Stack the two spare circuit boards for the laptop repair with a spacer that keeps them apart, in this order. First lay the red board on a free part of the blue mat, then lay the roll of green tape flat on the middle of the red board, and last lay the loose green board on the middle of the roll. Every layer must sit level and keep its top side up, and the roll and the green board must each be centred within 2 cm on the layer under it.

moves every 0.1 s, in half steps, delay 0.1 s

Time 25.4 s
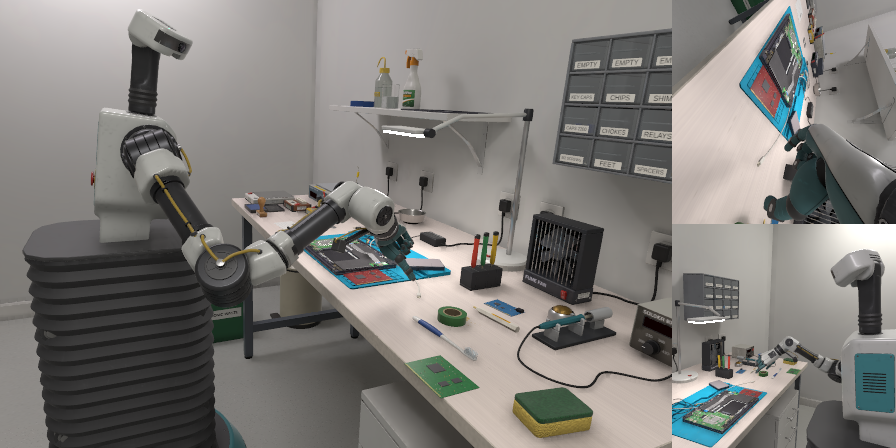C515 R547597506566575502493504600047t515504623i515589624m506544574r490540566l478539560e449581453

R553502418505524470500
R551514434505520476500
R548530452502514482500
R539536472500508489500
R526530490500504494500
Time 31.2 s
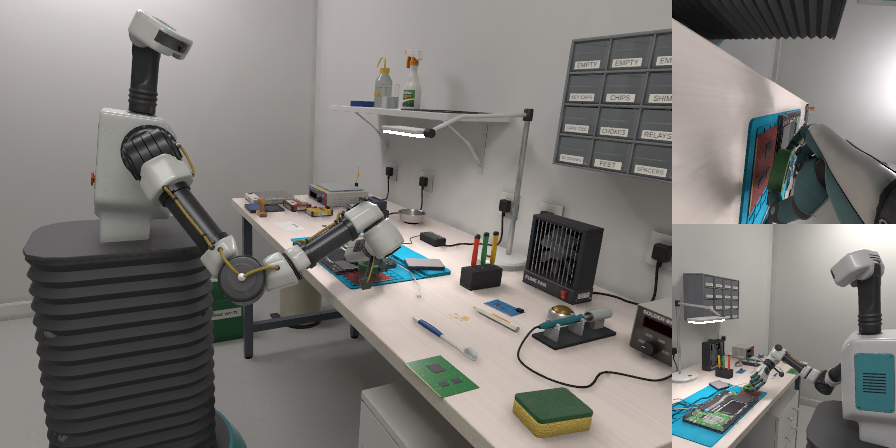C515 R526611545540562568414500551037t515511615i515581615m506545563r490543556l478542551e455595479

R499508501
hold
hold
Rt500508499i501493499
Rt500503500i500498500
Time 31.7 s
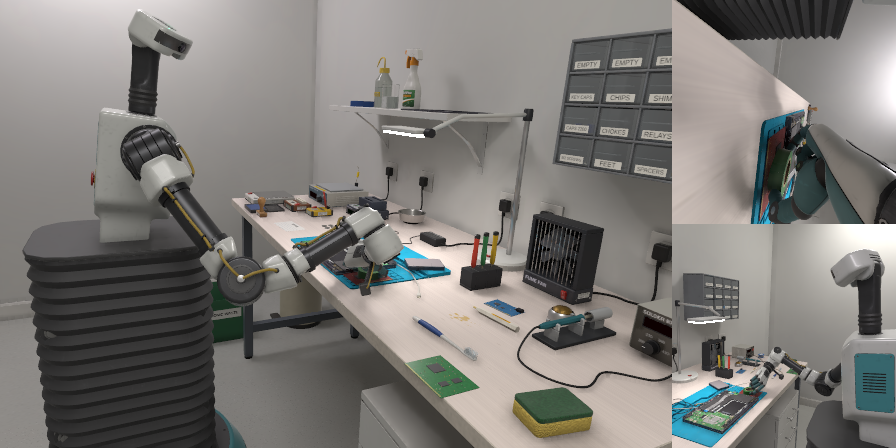C515 R526613545540562567414500552037t515511615i515581615m506545563r490543556l478542551e455596480

Rt500499502i500501502
Rt500497505i500503505
Rt500497507i500501507
Rt500497506i500503506
Rt500498503i500503504m500499505r500498504l501498502
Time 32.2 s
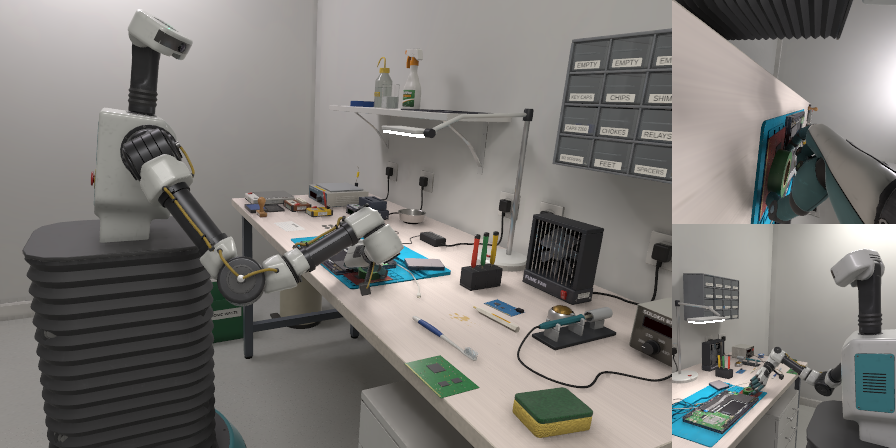C515 R526613545540562567414500552043t515507622i515585622m506545563r490543556l478542551e455596480

Rt500498500i500503501m500499506r500499504l501498503
Rm500499505
Rm500500503r500500502
R497494500l500500502
hold
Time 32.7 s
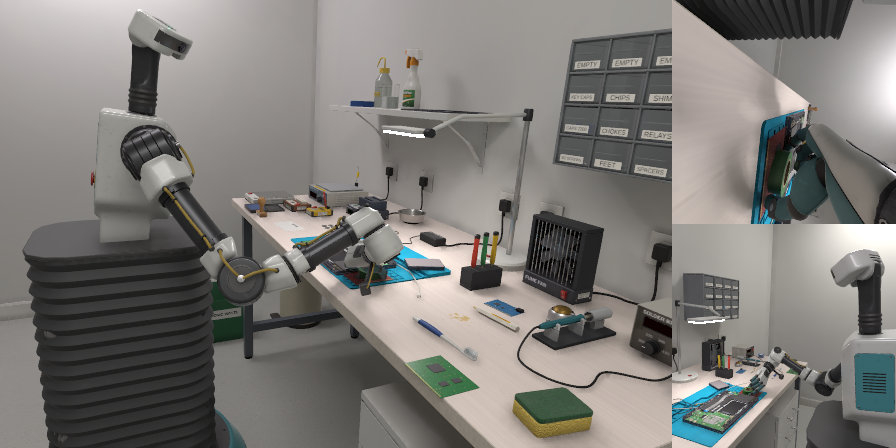C515 R526613545540562567414500552045t515505622i515587623m506544570r490542560l479540555e455596480

R497490500r500499501
R492474494m500500502r500500502l500500502
R489456485i500501500m500500503r500500502
R487442471497506503500m500500503r500500502
R489438459494514505500m500500502r500500502l500500502
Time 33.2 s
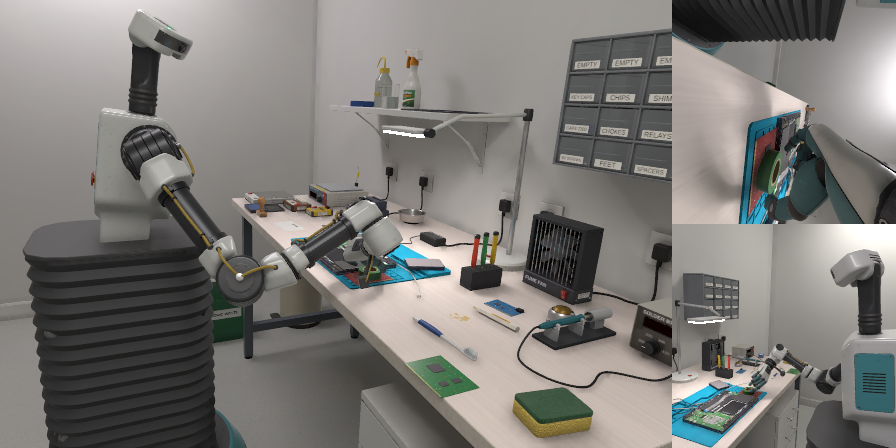C515 R524606542541563566415500553046t515505622i515588623m506544573r490542563l478540557e455593474

R498452448485526511500t500499500
R509474442480536513500m500500501r500500502
R515488443478542518500r500499501l501500501
R516492441477544519500r500499501
R516492441475542517500r500499501
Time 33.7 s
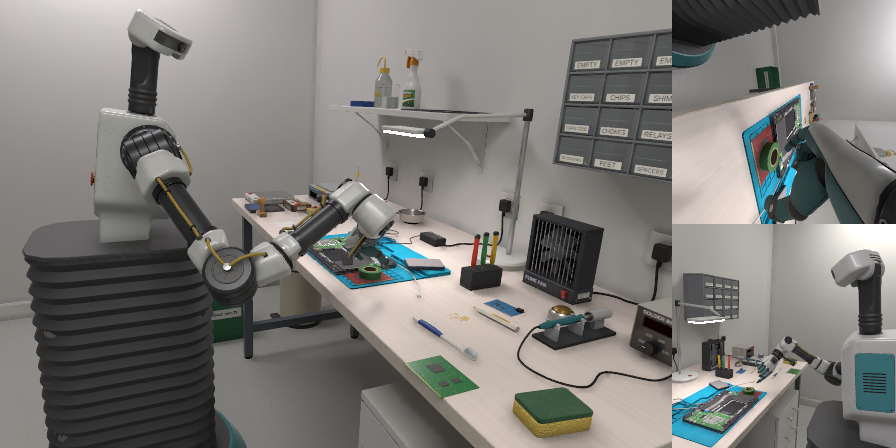C515 R527600527548577541435501576047t515504622i515589623m506544574r490541565l479540559e453585461

R518494440475544517500
R516494438477546516500
R516494438478546512500
R515494437480546511500
R515494434481548509500
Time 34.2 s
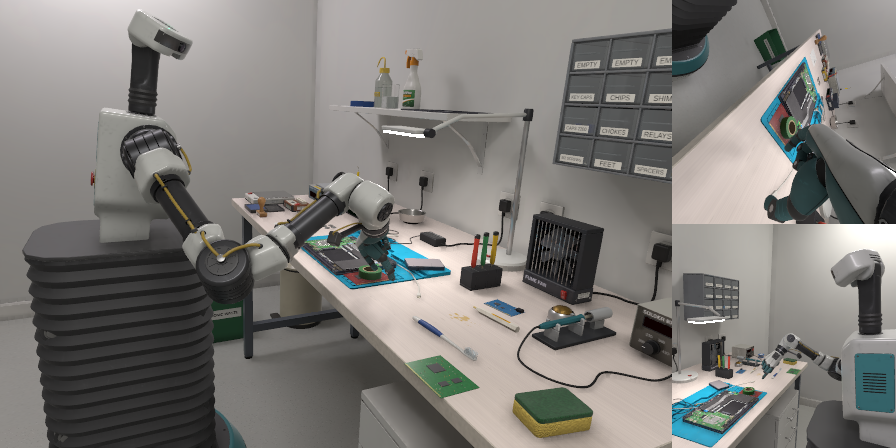C515 R532600509546589505469511595047t515504622i515589623m506544574r490540566l479540559e452580455

R515494431481550506500
R514496433481550506500
R514496433481550504500
R514498430483550502500
R513498428485548498500
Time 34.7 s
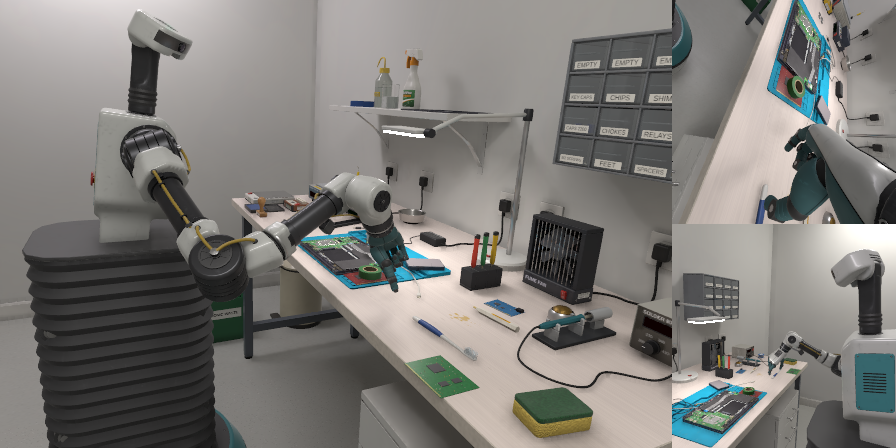C515 R536600490536589472512526596047t515504622i515589623m506544574r490540566l479540559e450577451

R513498428485548495500
R513496428485550492500
R514498427485550490500
R514498427486548485500
R513498425486548483500
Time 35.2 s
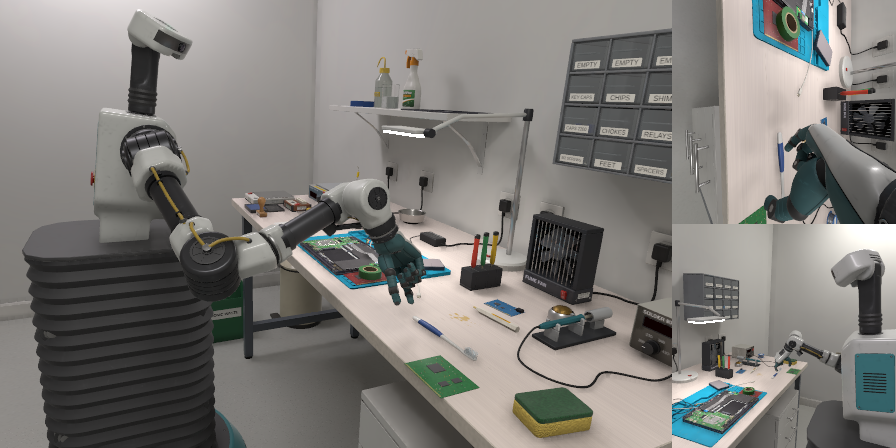C515 R539600469524582448553534578047t515504622i515589623m506544574r490540566l479540559e447575447

R511498427487546480500
R511498427488546478500
R513502428490542474500
R513502428490540471500
R512502431490536468500
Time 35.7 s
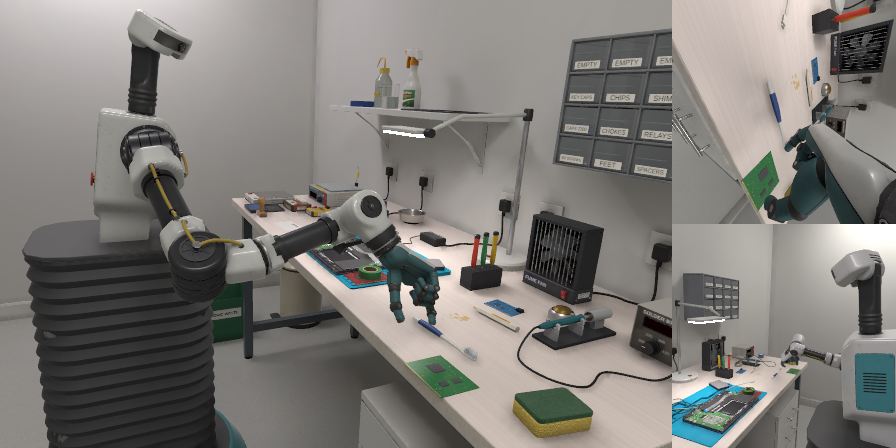C515 R543600450516572433584526547047t515504622i515589623m506544574r490540566l479540559e443574443

R512502434490534466500
R511504438491530467500
R509504445491526470500
R507502458494520476500
R504500472496514484500
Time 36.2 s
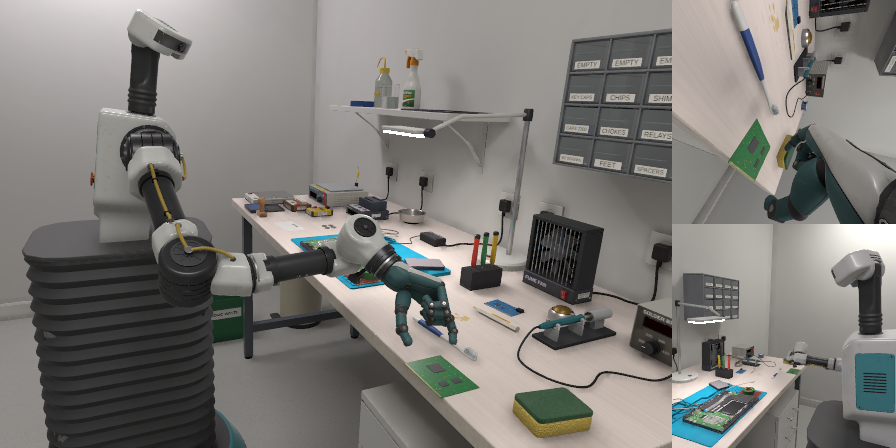C515 R546602434515563424597503522047t515504622i515589623m506544574r490540566l479540559e439577442

R502498485497508491500
hold
hold
hold
R493508501492494497500
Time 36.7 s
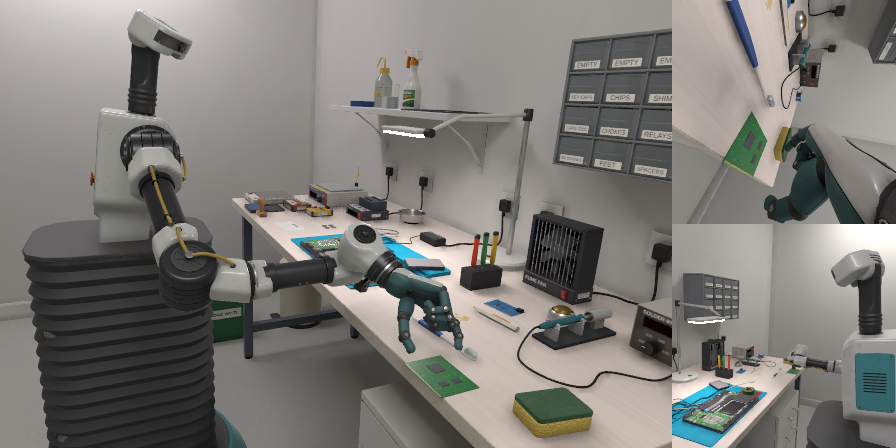C515 R547602432515562423598500519047t515504622i515589623m506544574r490540566l479540559e439578443

R490520501483486494500
R487530498478482494500
R487530498475480493500
R487534498473480492500
R487536498476480492500
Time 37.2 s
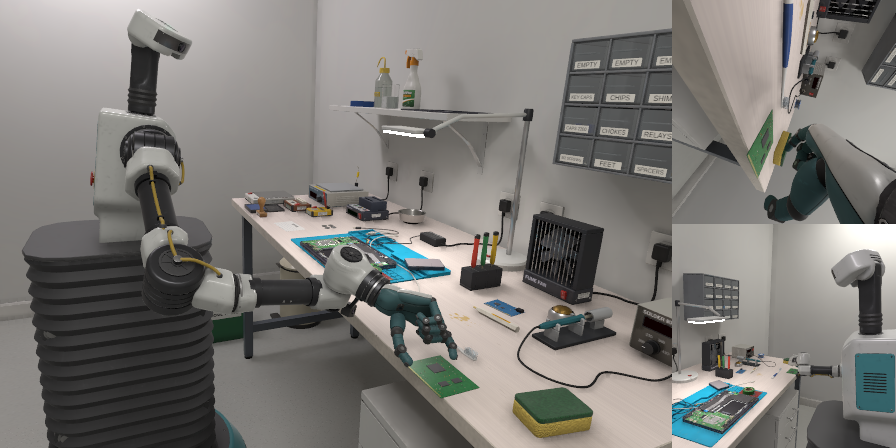C515 R545609431530545416594500533047t515504622i515589623m506544574r490540566l479540559e432581441

R490534498485488495500
R494528503492494497500
R500518511
R503508521
R507502529
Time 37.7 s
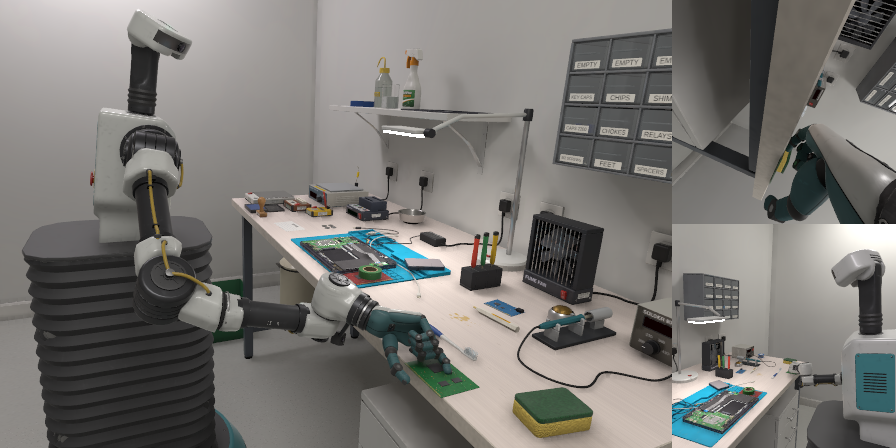C515 R545616433537537415592500539047t515504622i514589623m506544574r490540566l479540559e429587444

R506500533i501500500
R507498534
R506492533501500501500i502501500
R506476521507500504500
R507460510515500508500i502501500
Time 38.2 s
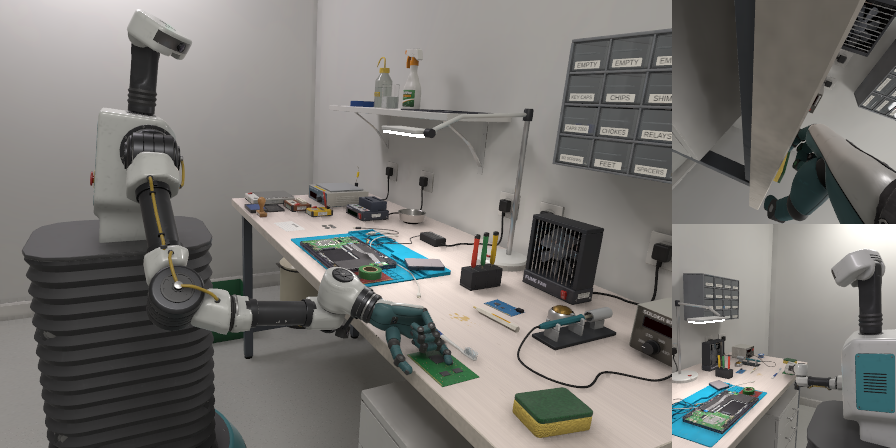C515 R547615440536539415592500539047t515504622i515589623m506544574r490540566l479540559e431593451

R511456503528500512500
R513466505539498518500i500499500
R515470505547498522500i499500500
R518472505550498524500
R517474503550500524500
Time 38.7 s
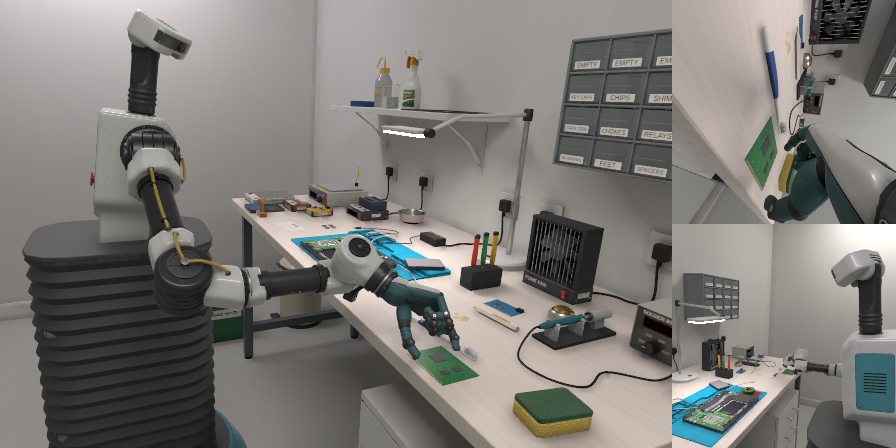C515 R551608442528570434592501540047t515504622i515589623m506544574r490540566l479540559e439578442

R515478505550500522500
R513480502549500520500
R507486499546498520500
R503494497543498520500
R500498497543498520500
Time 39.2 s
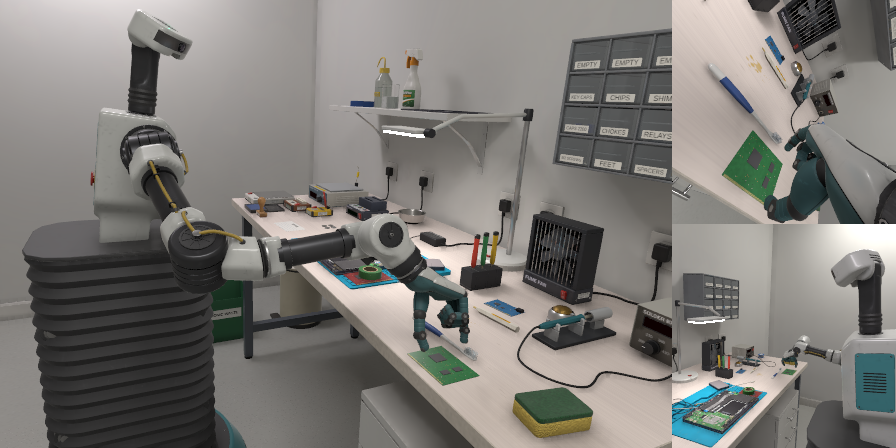C515 R554606443512594469591502541047t515504622i515589623m506544574r490540566l479540559e447568442

R500500497542500519500
R500500497536500515500
R499500499529500514500
R497498500521498508500
R496498501511498503500
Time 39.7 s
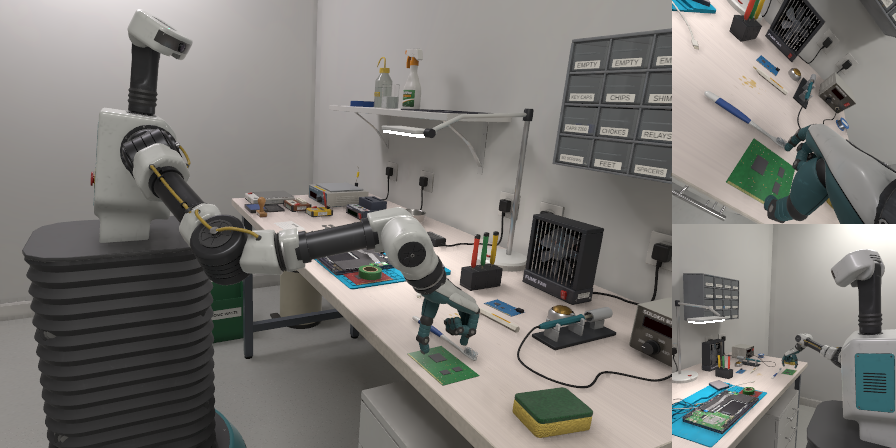C515 R554607443500600498590501543047t515504622i515589623m506544574r490540566l479540559e455567448

R494496500504500502500
hold
hold
hold
R496514501
R494530503
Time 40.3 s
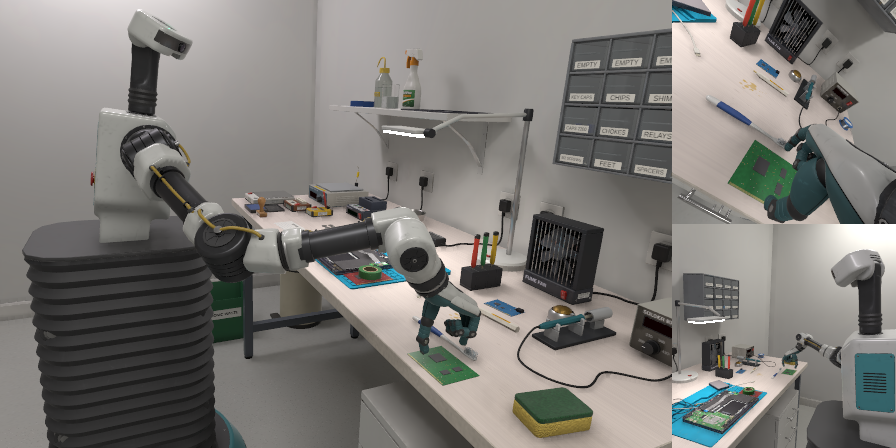C515 R554607443499600500590501543047t515504622i515589623m506544574r490540566l479540559e456567449

R494536503
R496528501
R496522501
R496516501
R493512501499498501500t497501500
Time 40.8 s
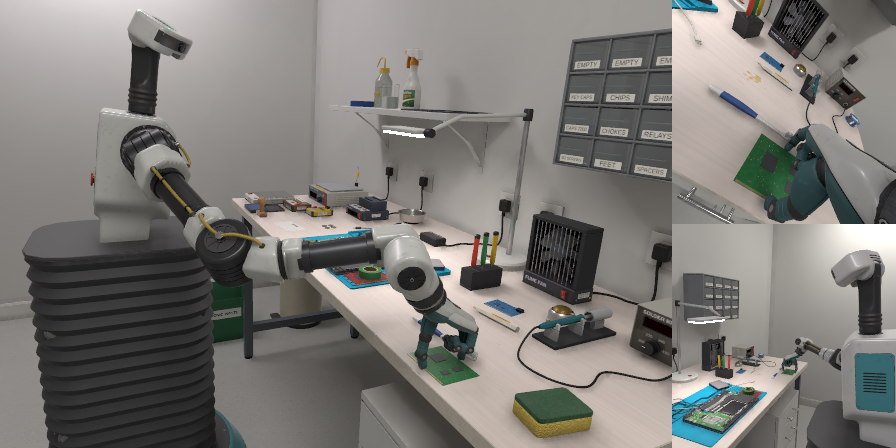C515 R554615443500600500590500543047t515504622i515589623m506544574r490540566l479540559e455570450

hold
R496512501
Ri501499501
hold
Rt501504496i501494493
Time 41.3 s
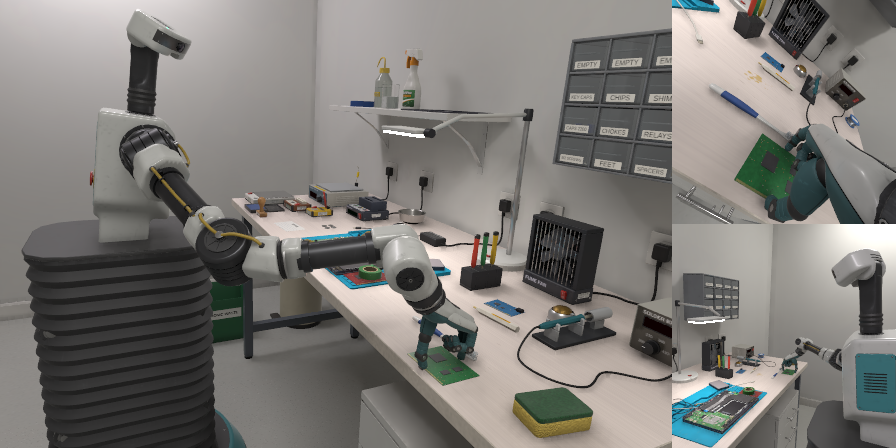C515 R554615443500600500590500543047t514505622i514589623m506544574r490540566l479540559e456570451

Rt501505493
Ri500495492
Rt501507499i500495502
Rt501516502i501484503m500500497r500500497l500500498
Rt502524500i503476500
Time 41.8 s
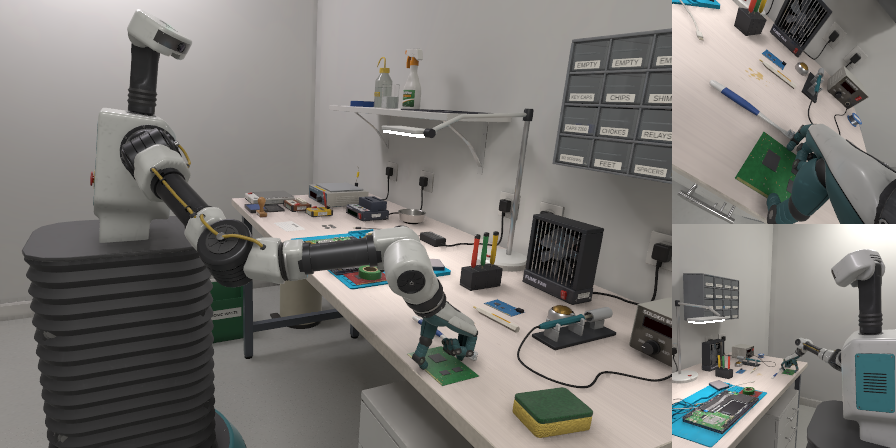C515 R554615443499600499590501543044t514506618i514586618m506544573r490540565l479540559e456570451

R496504501t502526498i503475497m500500497r500500497l501500497
R496504501t503528496i503473495m500500497r500500497
R496498504t502529494i503472494m500500497r500500497l501500498
R496492504m500500497r500500497l500500498
R503480506m500500497r500500497l500500498
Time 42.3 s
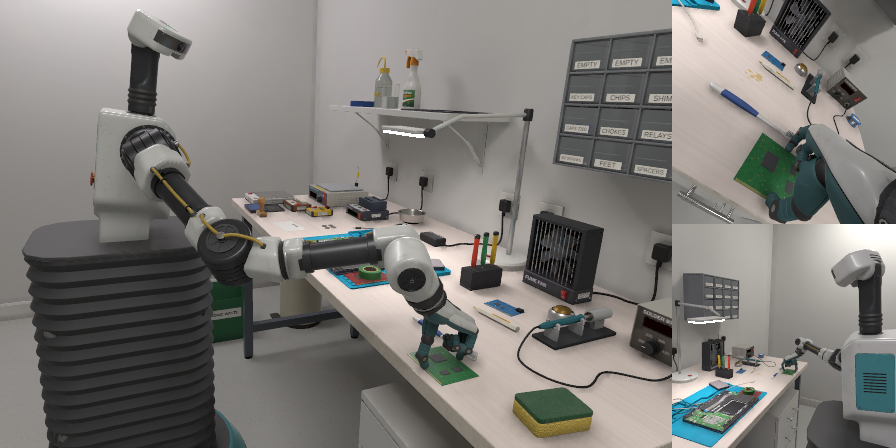C515 R554615443499600500590501543042t516508620i515586620m506544568r490540561l479540555e456570451

R508468509
R517460512i503471493m500500497r500501497l500501498
R525458515
R522464515
R510478510t498526493m500501498r499501499l500501498
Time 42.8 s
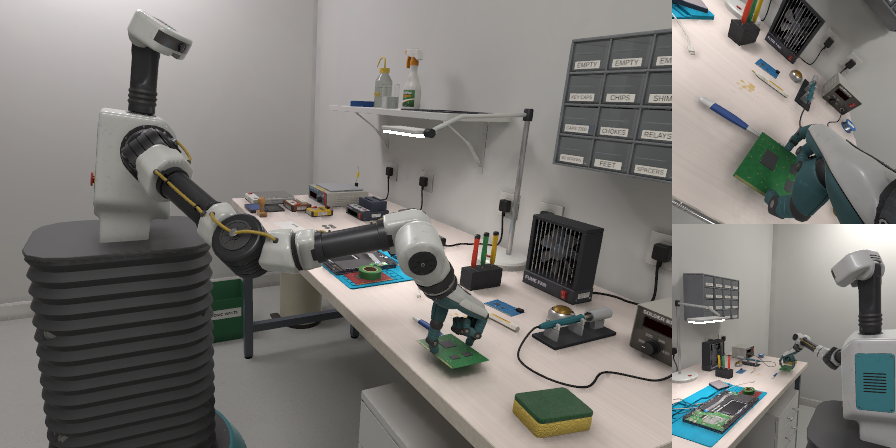C515 R559607446499600500590501543040t517510621i515588620m506544564r491541557l479541552e463567458

hold
hold
Rr500502499
R496494504
R491484519
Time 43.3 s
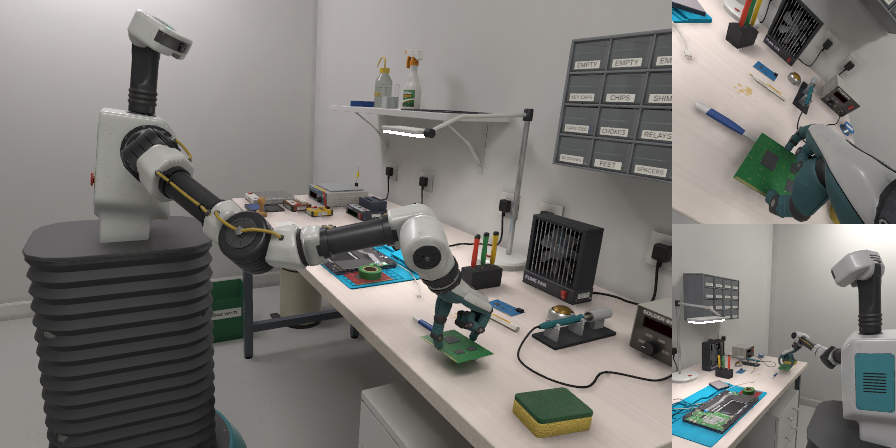C515 R559606446499600500590501543041t516511622i516588620m506545563r490543556l478542551e464567458

R483472538
R474462560
R467458579503500500500
R462468598
R461484605
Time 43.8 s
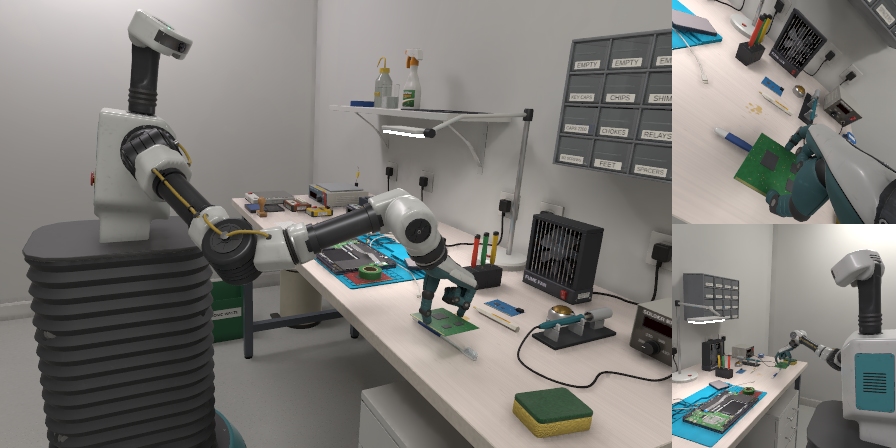C515 R554599462499600500590501543040t515511622i516588620m506545563r490543556l478542551e456570451

R461494610503500503500
R462498609
R462498606503500500500
R461498608503500500500
R461498608504500502500
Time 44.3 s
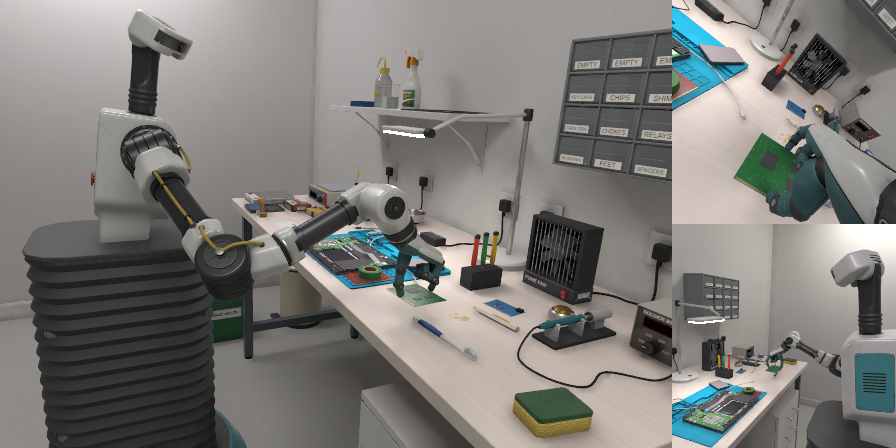C515 R544599490498600502590501543040t515511622i516588620m506545563r490543556l478542551e453580456

R461498608
R462498606
R462498609501500501500
R462498609
R462498609501498501500
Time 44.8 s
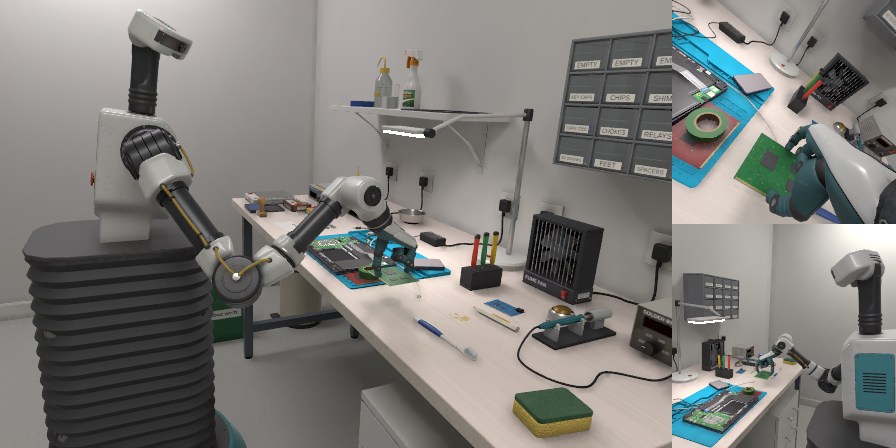C515 R535599518497600504590501543040t515511622i516588620m506545563r490543556l478542551e454596481

R461498608503498500500
R461500605
R465508595501500501500
R472516581
R481526550
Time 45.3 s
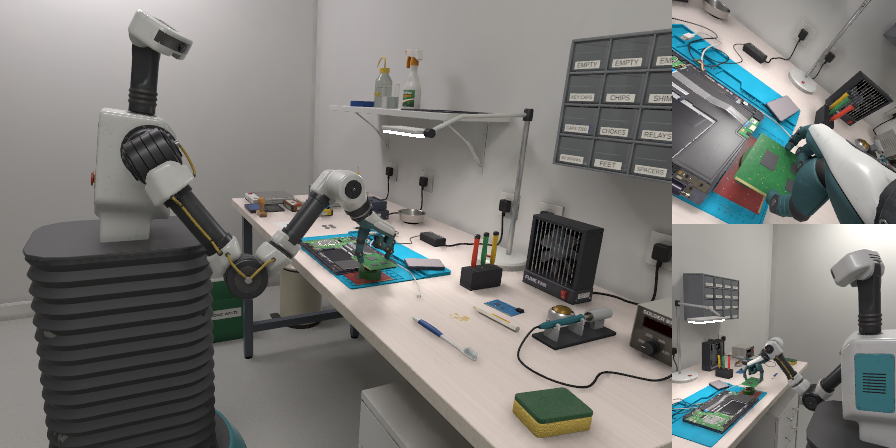C515 R526602543496600505590501543040t515511622i516588620m506545563r490543556l478542551e449604513

R489530521
R496528504
R497520500
R499508501
R499500501t499525492
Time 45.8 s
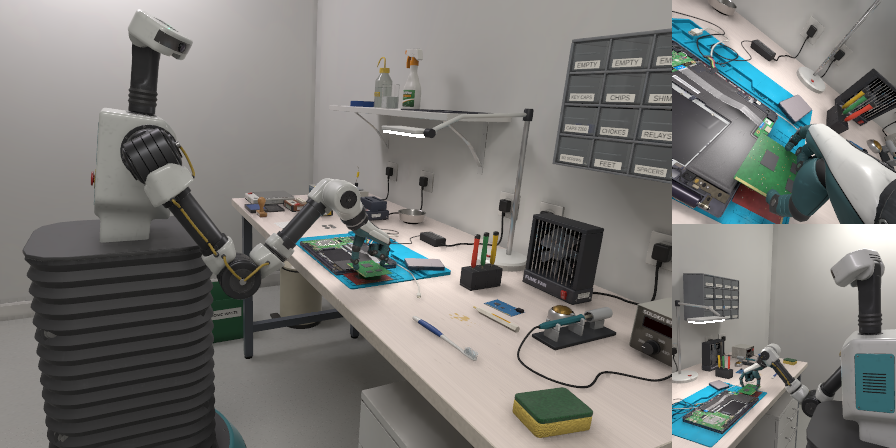C515 R525608545496600505590501543040t515511622i516588620m506545563r490543556l478542551e445607516

hold
hold
R497494500t499513497i501484498
R497492500t500499500i500499500
R499490501t500498502i500502504
Rt498497502i500504506
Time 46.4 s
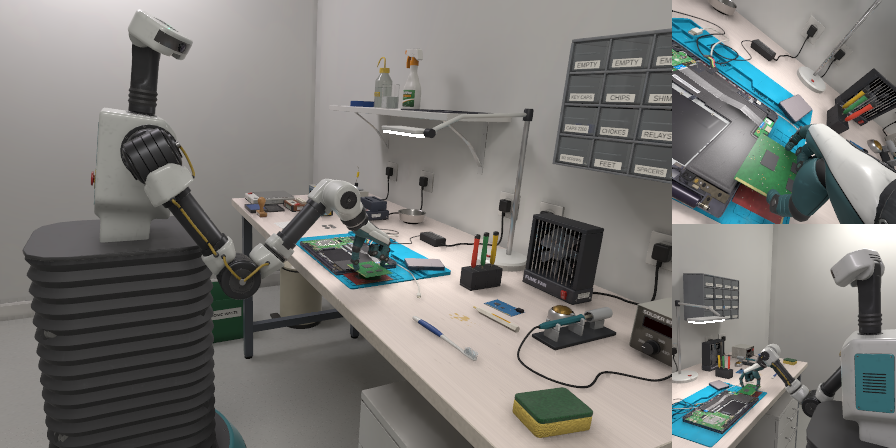C515 R525608545496600505590501544041t515511622i516588620m506545563r490543556l478542551e445606516

R497492503t502497502m500499502r500499501l500499501
R496488501t502496501m500499506r500499502
R497470500t502495501m500498507r500498506l500499504
R497452500501500499500t500496500m500499507r500499504
R492432494506500486500t499497500i500499500m500500505r500499507l501499506
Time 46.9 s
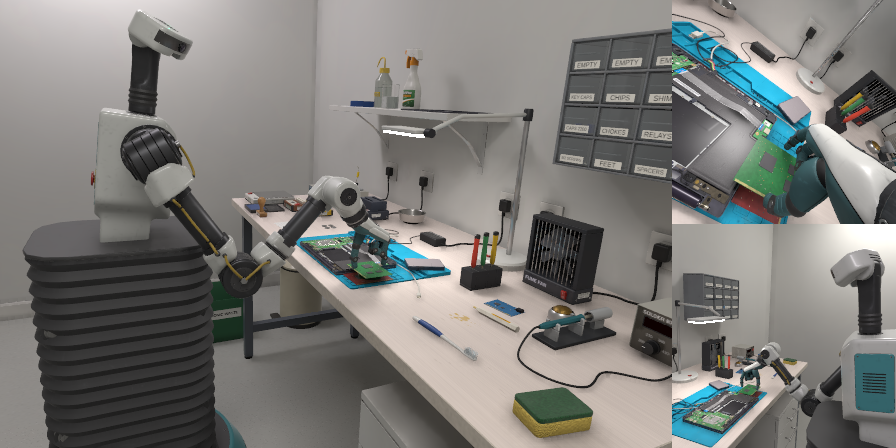C515 R525604545496600505590501544048t516504624i516593626m506543569r490541560l478540553e447605516

R486426488510500472500m500501504
R479440481513500461500r500499503l501499504
R477458478516500455500r500500502
R474470478517500451500l500500501
R474472478516500450500
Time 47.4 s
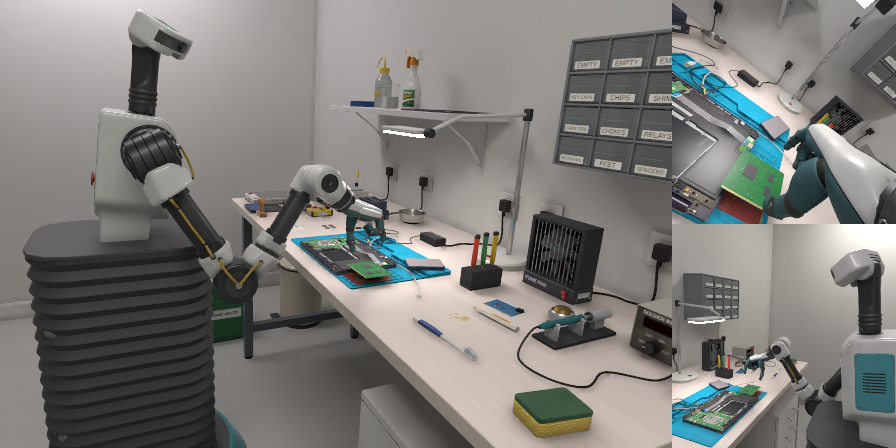C515 R523590542525595516586470542050t515503624i516592626m506544574r490540566l479539559e438611505

R475474479516500450500
R478474479516500450500
R479476481516500452500
R481480482514500459500
R485486487511500468500
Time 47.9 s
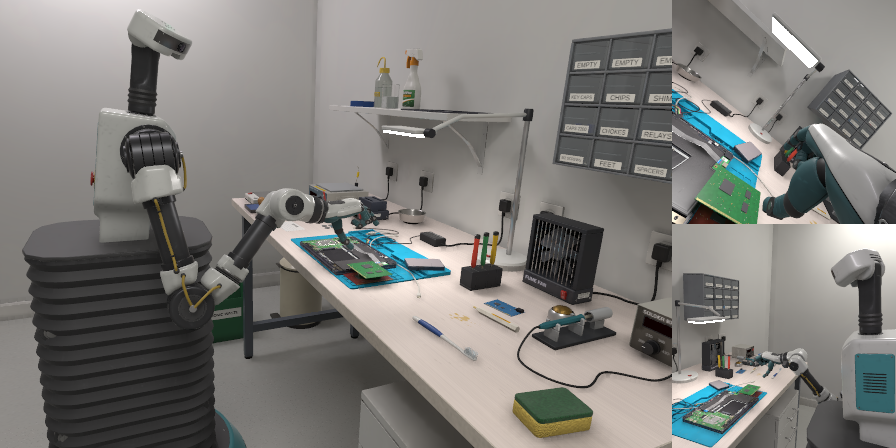C515 R519583536562573528564432535050t515502624i516592626m506544574r490541566l479539560e418616486

R490490493508500479500
R493494498503500489500
hold
hold
hold
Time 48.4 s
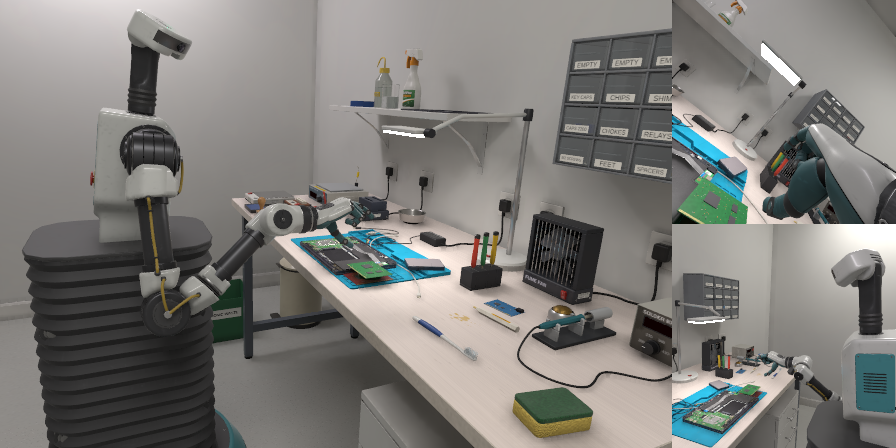C515 R517581535571563531555423532050t515502624i516592626m506544574r490541566l479539560e413616483

hold
hold
R500498503
hold
hold
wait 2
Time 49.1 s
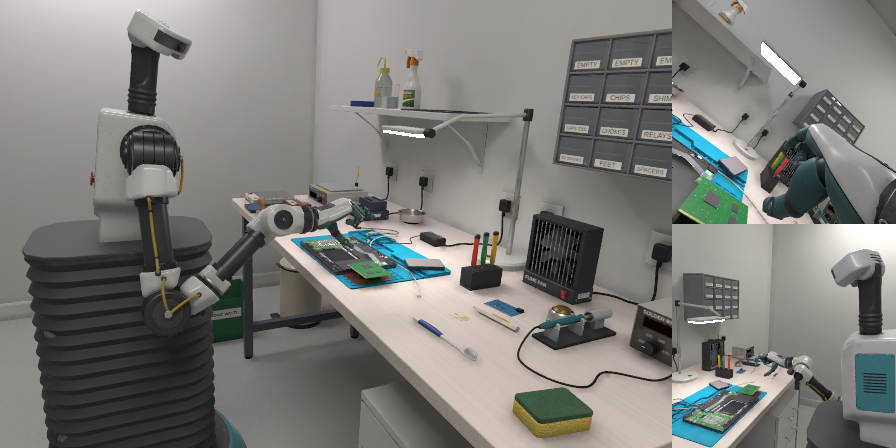C515 R518581535571563531555423532050t515502624i516592626m506544574r490541566l479539560e413616483

hold
hold
hold
hold
hold
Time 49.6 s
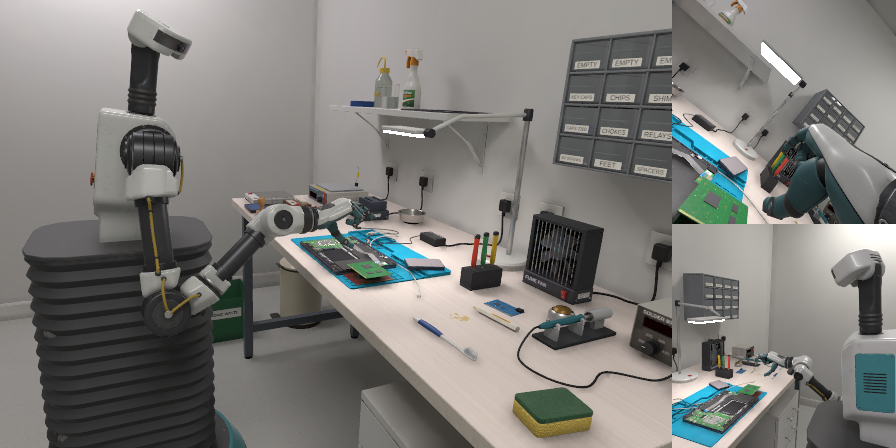C515 R518581535571563531555423532050t515502624i516592626m506544574r490541566l479539560e413616483

done
